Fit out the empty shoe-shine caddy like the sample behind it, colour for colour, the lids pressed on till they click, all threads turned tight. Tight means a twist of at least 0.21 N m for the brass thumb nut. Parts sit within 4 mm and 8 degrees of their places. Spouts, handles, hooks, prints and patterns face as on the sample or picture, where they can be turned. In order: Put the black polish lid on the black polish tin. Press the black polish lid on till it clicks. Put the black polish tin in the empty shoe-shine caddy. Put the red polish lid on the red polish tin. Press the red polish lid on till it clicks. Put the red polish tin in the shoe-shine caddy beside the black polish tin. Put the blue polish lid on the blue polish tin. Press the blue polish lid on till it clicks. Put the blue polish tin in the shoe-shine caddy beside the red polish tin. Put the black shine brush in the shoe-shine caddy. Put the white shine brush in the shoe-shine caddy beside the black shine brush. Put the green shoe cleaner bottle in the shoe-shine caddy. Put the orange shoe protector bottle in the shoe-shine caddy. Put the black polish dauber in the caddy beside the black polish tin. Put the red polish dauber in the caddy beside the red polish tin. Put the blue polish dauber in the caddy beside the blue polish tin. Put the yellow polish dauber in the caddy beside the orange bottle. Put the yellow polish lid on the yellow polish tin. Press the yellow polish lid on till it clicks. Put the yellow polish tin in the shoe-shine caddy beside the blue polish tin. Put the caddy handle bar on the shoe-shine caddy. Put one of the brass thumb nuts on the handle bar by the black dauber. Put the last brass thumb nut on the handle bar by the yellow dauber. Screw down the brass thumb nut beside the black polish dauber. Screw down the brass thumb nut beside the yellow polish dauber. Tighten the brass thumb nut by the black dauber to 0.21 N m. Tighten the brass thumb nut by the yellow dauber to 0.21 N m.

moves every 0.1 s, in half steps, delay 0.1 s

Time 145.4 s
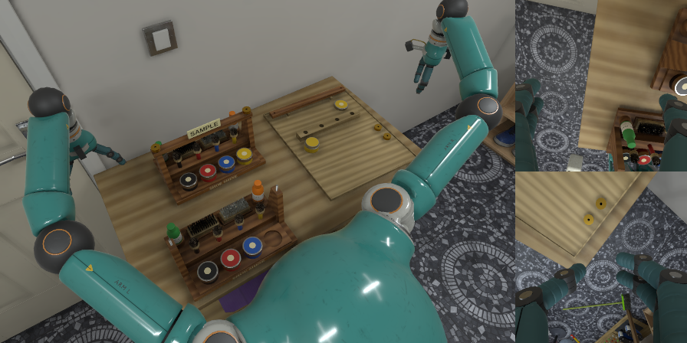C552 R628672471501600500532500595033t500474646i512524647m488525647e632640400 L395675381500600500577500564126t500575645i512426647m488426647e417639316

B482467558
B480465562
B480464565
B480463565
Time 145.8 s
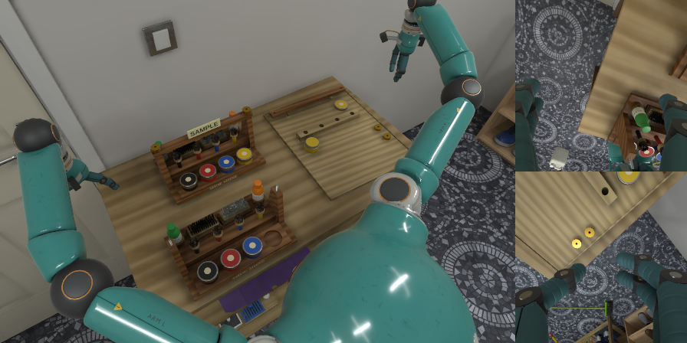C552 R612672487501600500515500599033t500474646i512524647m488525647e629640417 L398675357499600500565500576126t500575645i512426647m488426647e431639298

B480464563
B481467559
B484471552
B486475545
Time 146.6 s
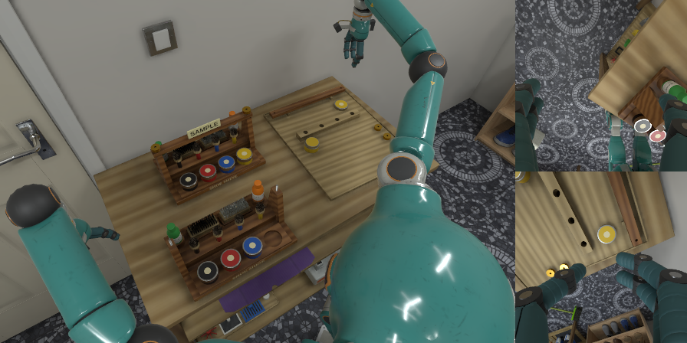C552 R581672505500600500487500599033t500474646i512524647m488525647e616640444 L412675321499600500541500591126t500575645i512426647m488426647e462639271

hold
hold
hold
hold
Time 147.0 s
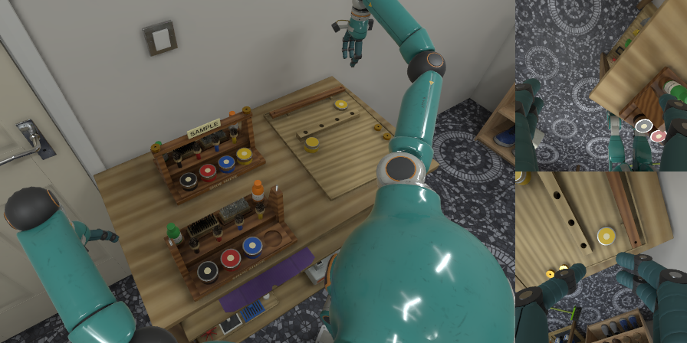C552 R581672505500600500487500599033t500474646i512524647m488525647e615640444 L412675321499600500541500591126t500575645i512426647m488426647e462639271

R501502502500506500500t500492500i500508500m500508500
R503512503500512500500t500485500i500515500m500514500
R505546506500524500500t500487500
R508584509500538500500
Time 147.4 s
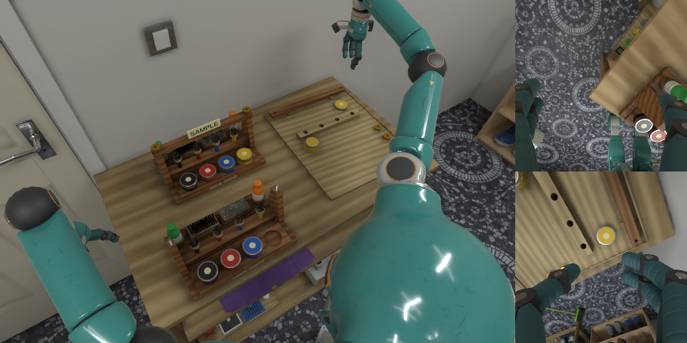C552 R581674505500600500493500600052t500465646i512534647m488533647e616640444 L412675321499600500541500591126t500575645i512426647m488426647e463639271

R509606511500550500500
R509614511501556502500
R508610509503552500500
R506598508501544502500
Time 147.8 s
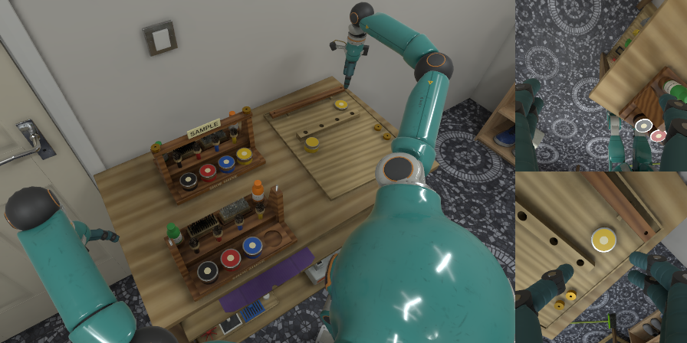C552 R583697507500600500530500595061t500460646i512539647m488538647e619640443 L412675321499600500541500591126t500575645i512426647m488426647e463639271

R505574506501530502500
R504548505501516502500
R501524502500506500500
hold
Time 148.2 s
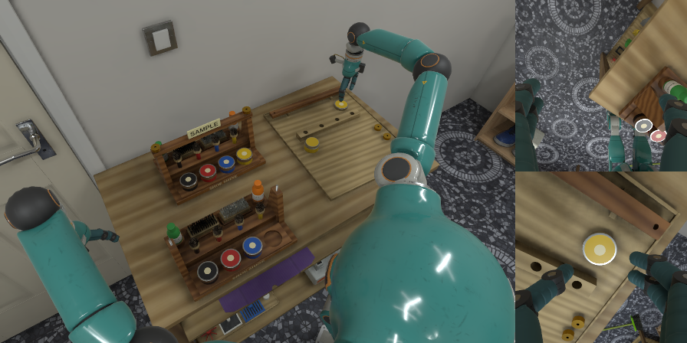C552 R584712508500600500548500588061t500460646i512539647m488538647e619641443 L412675321499600500541500591126t500575645i512426647m488426647e463639271

hold
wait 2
R497516500
R496536501
R496548501
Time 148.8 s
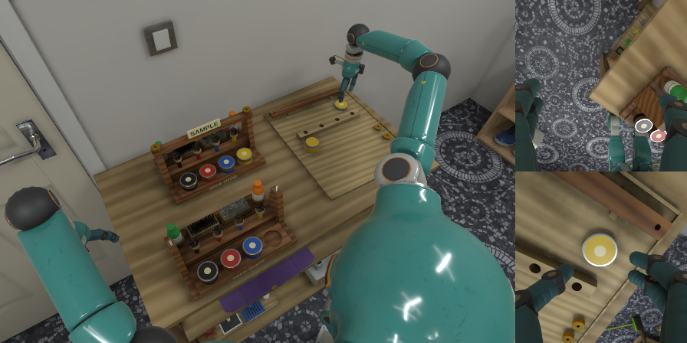C552 R584713508500600500548500588061t500460646i512539647m488538647e618642443 L412675321499600500541500591126t500575645i512426647m488426647e463639271

R496550501
R497542500
R500530500
R500516500
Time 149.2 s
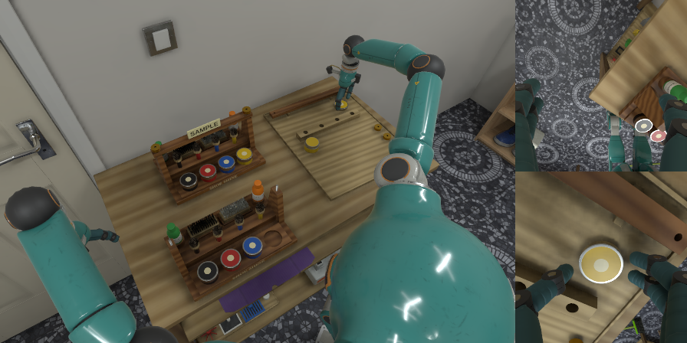C552 R583723508500600499548500587061t500460646i512539647m488538647e616643445 L412675321499600500541500591126t500575645i512426647m488426647e463639271

hold
R500500500
hold
R500500500503500500500t500504500i500496500m500496500
R499502498504500499500t500505500i500495500m500495500
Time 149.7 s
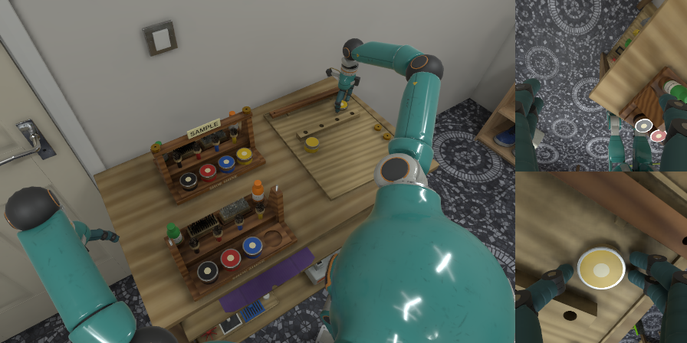C552 R583725508500600500548500587061t500460646i512539647m488538647e615644445 L412675321499600500541500591126t500575645i512426647m488426647e463639271

R500502497t500505500i500495500m500495500
R500502497502500499500t500505500i500495500m500495500
R500502500t500505500i500495500m500495500
Rt500505500i500494500m500494500
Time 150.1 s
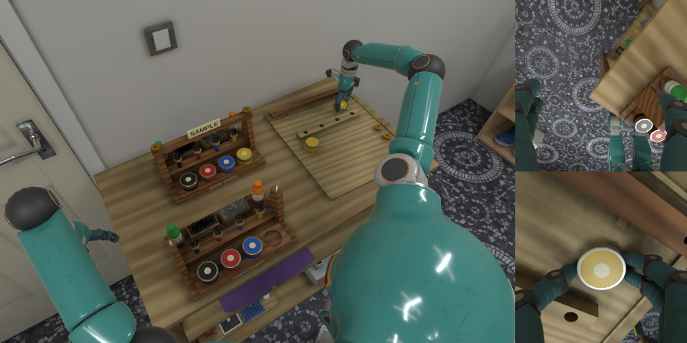C552 R582725508500600502548498588052t500465646i512534647m488533647e616643445 L412675321499600500541500591126t500575645i512426647m488426647e463639271

Rt500501500i500498500m500500499
Rt500506499i500497499m500496499
Rt500512497i500493498m500493498
R501500502t500516496i500490497m500489498
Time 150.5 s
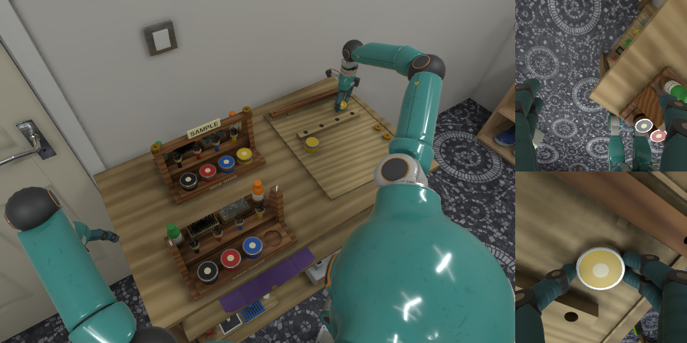C552 R582725508500600502548498588049t500465646i512531647m488532647e616643445 L412675321499600500541500591126t500575645i512426647m488426647e463639271

R500494500
R498482494502504499500i500490498m500489498
R490470482500508500500e519496492
R476464460500520500500
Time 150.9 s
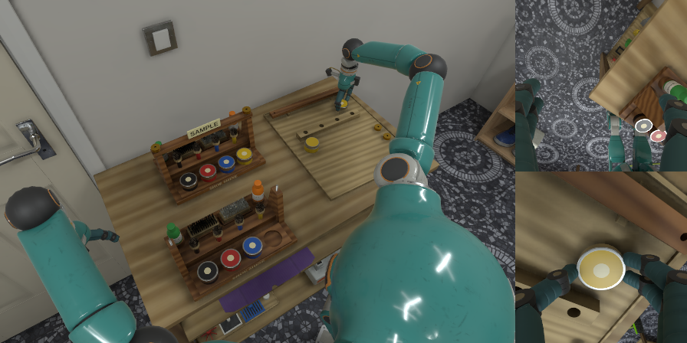C552 R582723507501600502550497587047t500467645i512531646m488531646e617643444 L412675321499600500541500591126t500575645i512426647m488426647e463639271

R461462439500534500500
R451468421500552500500
R445474410501564502500
R444478409501572502500
